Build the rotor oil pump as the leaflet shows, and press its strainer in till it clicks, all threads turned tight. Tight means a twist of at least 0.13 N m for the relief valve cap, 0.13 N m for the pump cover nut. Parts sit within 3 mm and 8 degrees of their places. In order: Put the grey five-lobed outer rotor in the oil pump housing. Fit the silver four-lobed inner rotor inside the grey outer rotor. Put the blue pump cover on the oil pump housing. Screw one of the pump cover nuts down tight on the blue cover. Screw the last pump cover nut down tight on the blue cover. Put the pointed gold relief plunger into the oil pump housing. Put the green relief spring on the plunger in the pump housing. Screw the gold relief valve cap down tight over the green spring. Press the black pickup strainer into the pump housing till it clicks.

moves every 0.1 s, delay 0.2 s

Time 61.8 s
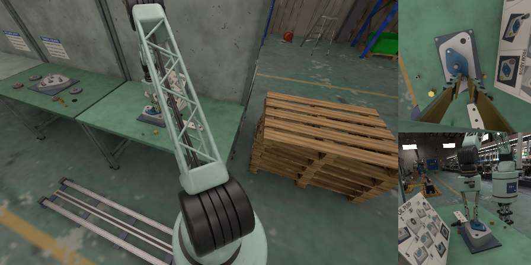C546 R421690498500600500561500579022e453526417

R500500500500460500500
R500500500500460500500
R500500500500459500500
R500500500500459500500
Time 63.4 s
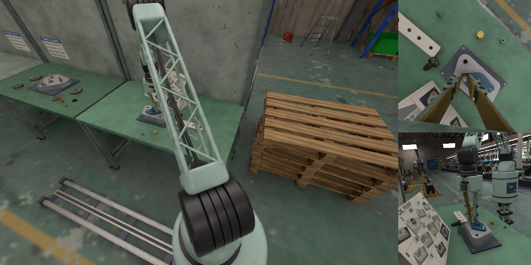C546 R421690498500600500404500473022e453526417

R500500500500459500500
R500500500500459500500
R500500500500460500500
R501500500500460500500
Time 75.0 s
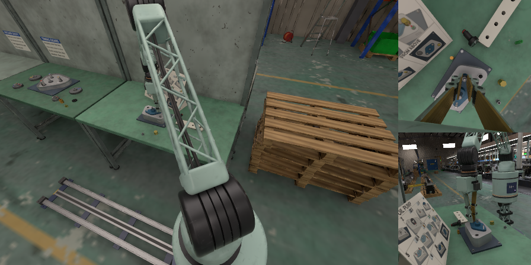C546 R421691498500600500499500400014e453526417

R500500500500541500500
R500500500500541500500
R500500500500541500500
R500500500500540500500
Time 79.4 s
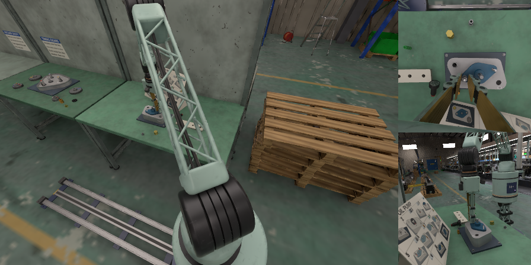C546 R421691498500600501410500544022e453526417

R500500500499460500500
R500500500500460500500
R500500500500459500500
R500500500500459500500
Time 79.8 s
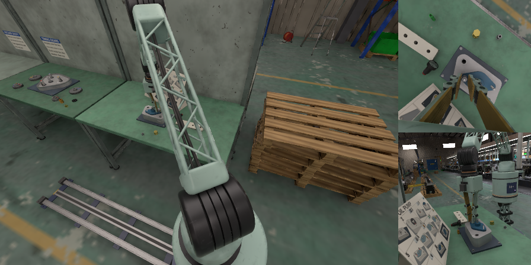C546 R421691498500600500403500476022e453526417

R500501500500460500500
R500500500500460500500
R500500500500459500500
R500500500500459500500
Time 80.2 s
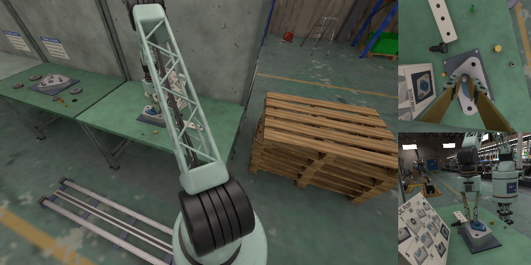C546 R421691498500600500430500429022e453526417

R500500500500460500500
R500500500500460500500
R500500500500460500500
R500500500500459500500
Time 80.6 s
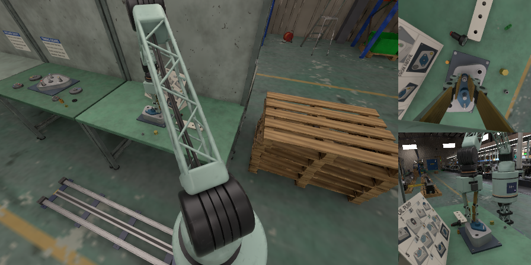C546 R421691498500600499493499400022e453526417

R500500500500459500500
R500500500500460500500
R500500500500460500500
R500500500500460500500
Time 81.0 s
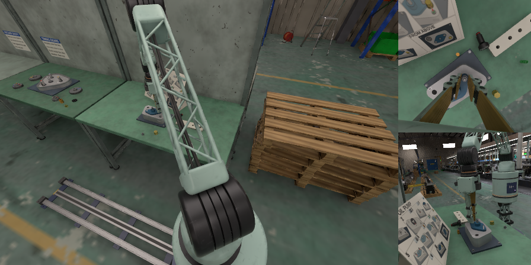C546 R421691498500600499546499411022e453527417

R500500500500461500500
R500500500500473500500
hold
hold
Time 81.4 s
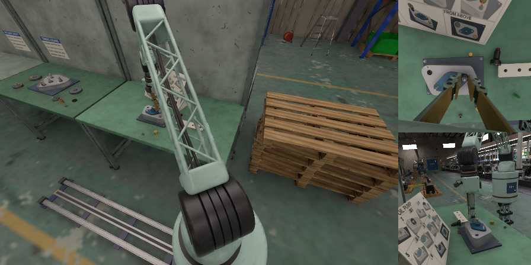C546 R421691498500600500587499451022e453527417

R501500500500500500478
hold
R500500500
hold
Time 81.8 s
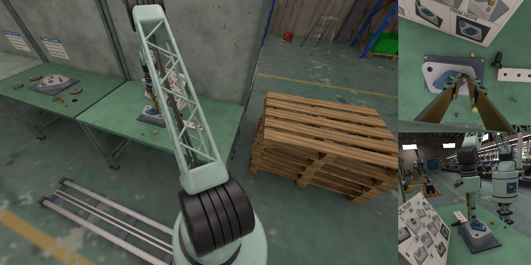C546 R421691498500600499589499455022e453527417

hold
hold
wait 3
R500500499500518500500
R500500499500535500500
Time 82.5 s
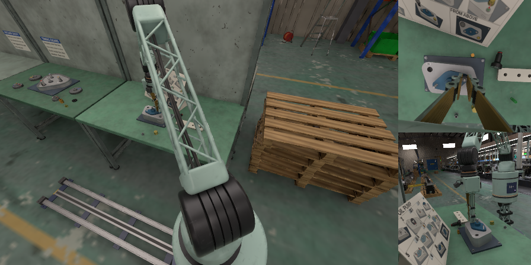C546 R421691498500600500589499455014e453527417

R500500499500540500500
R500500499500540500500
R500500500500540501500
R500500500500541501500
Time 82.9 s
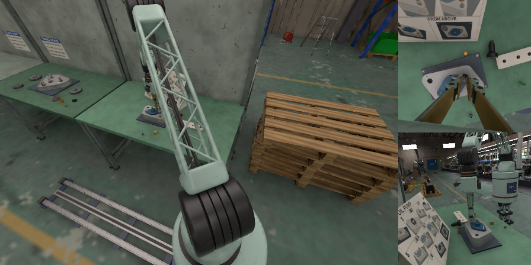C546 R421691498500600500564499423014e453527417

R500500500500541500500
R500500500500540500500
R500500500500540500500
R499500500500540500500
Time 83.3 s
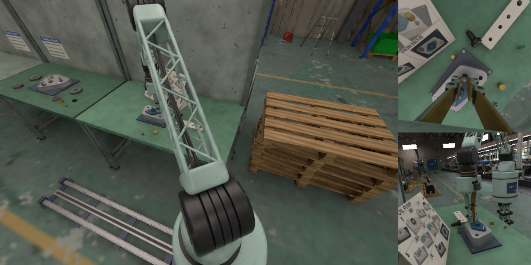C546 R421691498500600500507500400014e453526417

R499500500500540500500
R500500500500540500500
R500500500500540500500
R500500500500540500500
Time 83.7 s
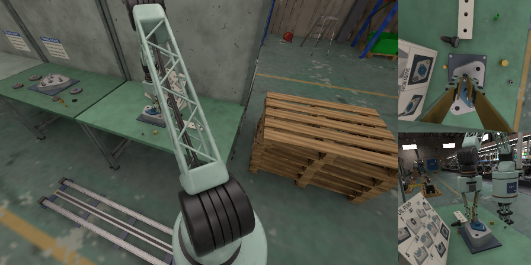C546 R421691498500600500442500419014e453526417

R500500500500540500500
R500500500500540500500
R500500500500540500500
R500500500500540500500
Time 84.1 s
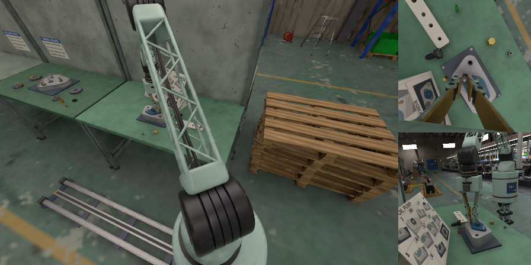C546 R421691497500600500405500468014e453526417

R500500500500540500500
R500500500500540500500
R500500501500540500500
R500500500500540500500
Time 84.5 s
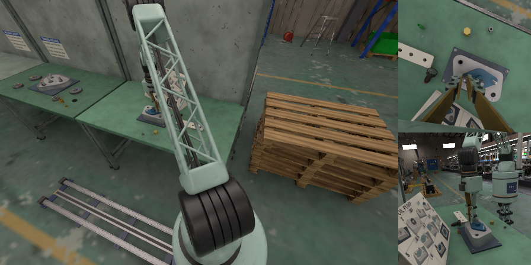C546 R421691497500600500404500528014e453526417

R500499500500540500500
R500500500500540500500
R501500500500540500500
R501500500500540500500
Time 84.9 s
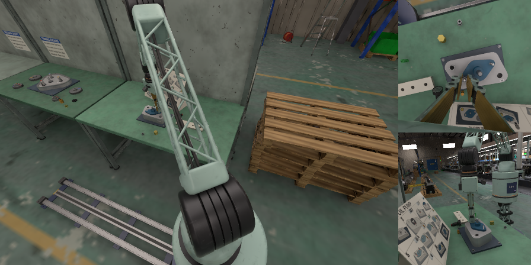C546 R421691497500600500432500573014e453526417

R501499500500540500500
R500500500500529500500
hold
R500500500
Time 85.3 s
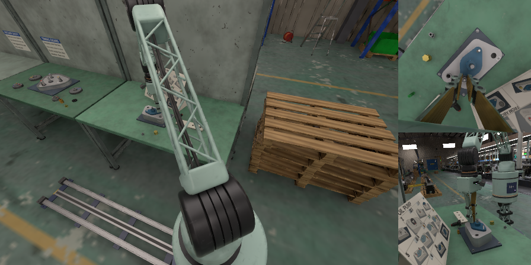C546 R421691498500600500486500599015e453526417

hold
R500500500500501500510
R500500500501501500507
hold
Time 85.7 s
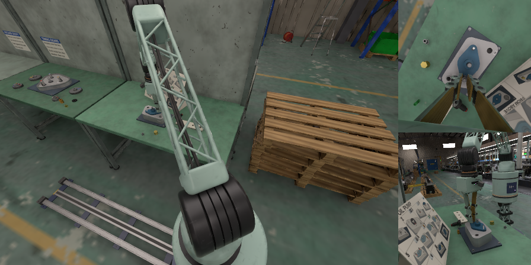C546 R421691498501600500496500600015e453527417

R500499500500501500500
hold
R500500500
hold
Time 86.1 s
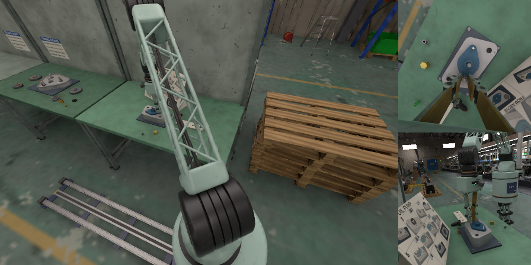C546 R421691498500600500497500600022e453526417

hold
R500493500
R499484499500498500503
R497475494500491500500
R493472488500482500500
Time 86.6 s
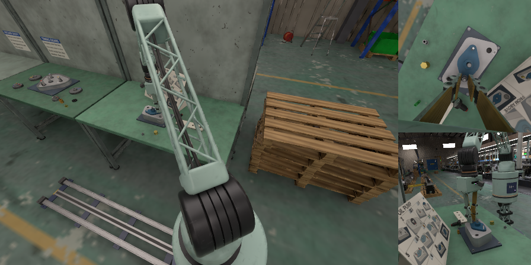C546 R421690497501600500497500600022e453526416

R489476481500472500500
R486484476499464500500
R484491473499461499500
R484495473499461499504
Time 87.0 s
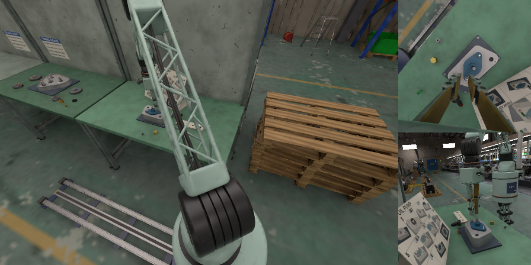C546 R418679493500600501471499596025e452516410

R484498472499460500500
R484500473499460500506
R484502471498460500500
R484505472499460499500
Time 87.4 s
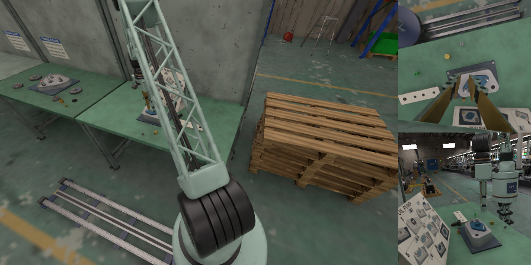C546 R411677481500600502422499562025e448509403

R485509474499460500500
R485511474499460500500
R487516476499460500500
R487519477499460500500
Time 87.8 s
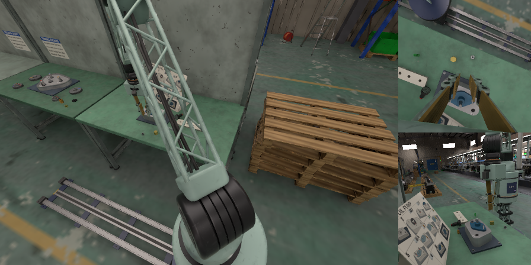C546 R404679469500600501400500505031e442506399

R489521481499461500500
R490523483499463500500
R491526485499468500500
R493526488500476500500
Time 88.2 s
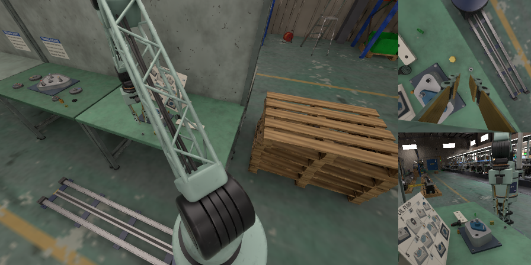C546 R399687459500600501415501447031e436509397

R496521492500486500500
R497513494500494501500
R499507497
hold
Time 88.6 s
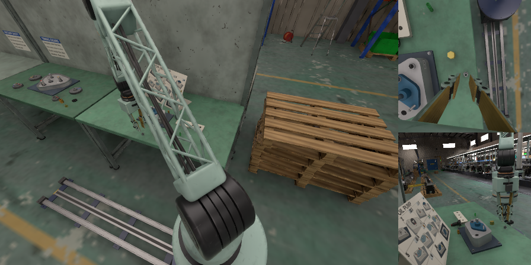C546 R396697454501600500441501419031e431515398

hold
hold
R500506500499501500500
R500512500499502500500
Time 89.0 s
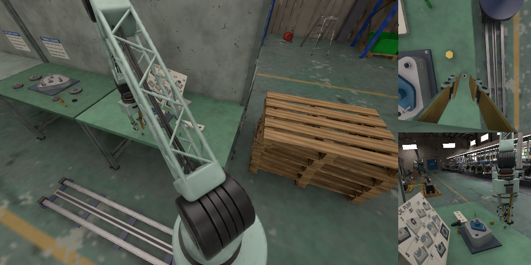C546 R395699453500600500442500419031e431516399

R500518501500502500500
R501519500
R500516499500501500500
R500511500
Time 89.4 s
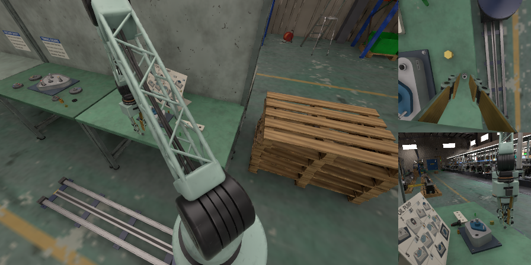C546 R395704453500600499440500420031e430519401

R500505500
hold
hold
R500500500500500500469
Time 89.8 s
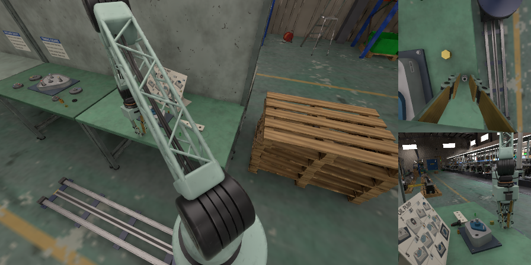C546 R396709453500600499440499420031e428523402

hold
hold
hold
hold
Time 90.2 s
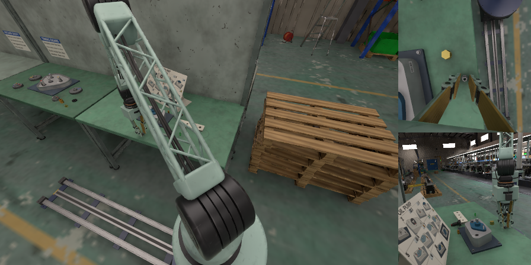C546 R396709453500600499440499420022e428523402

hold
hold
hold
R500492500
R500484501500498500500
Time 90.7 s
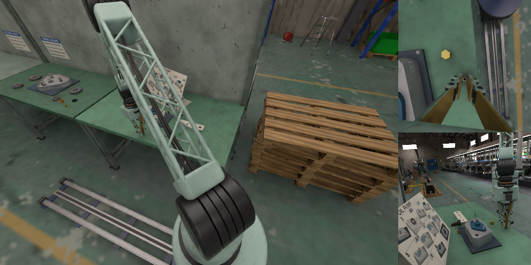C546 R396709453500600499440499420014e428523402

R500476506500491500500
R500473513500483500500
R501473519500475499500
R501477524500469499500
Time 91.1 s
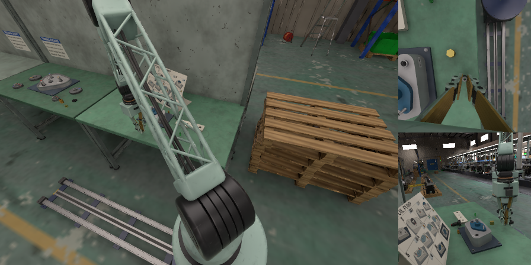C546 R396701455500600500448500415014e430519400

R500481527500466500500
R500482529500466500500
R500484529500466500500
R500485530501466500500
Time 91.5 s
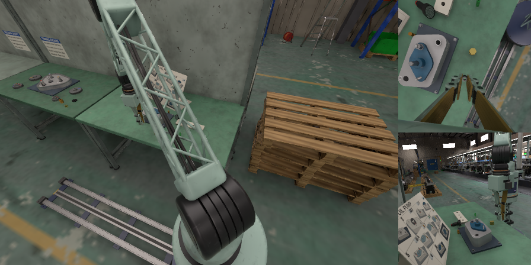C546 R396690467500600499499499400014e435516402

R501485530501466501500
R501485530501466501500
R501487530501466500500
R500487530501466500500
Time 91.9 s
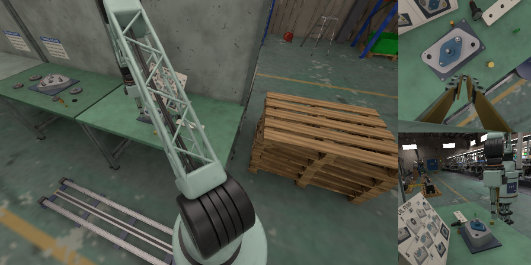C546 R396684478500600499543499410014e437518404

R500488531501466500500
R501492531501468501500
R501503528502474501500
R500512523502481501500
